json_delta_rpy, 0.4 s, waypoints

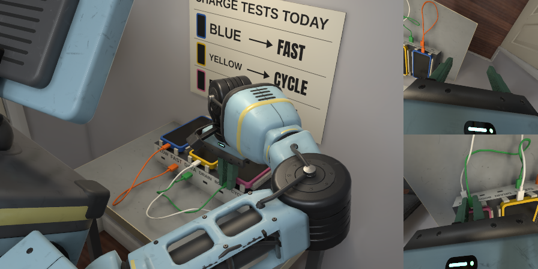R 537 -124 935, 0 -1 -100, 2 100 -1, 11. L 460 275 1100, 0 0 -100, -16 99 0, 80. Base. Camera -10 -540 1476, 63 57 -52, 67 -74 0

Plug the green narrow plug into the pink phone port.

{"right": {"position": {"x": 4.8, "y": -0.5, "z": 0.3}, "rotation": {"roll": 0.0, "pitch": -0.1, "yaw": 0.0}, "grip": 0.00}, "left": {"position": {"x": -0.1, "y": 0.0, "z": 0.0}}}
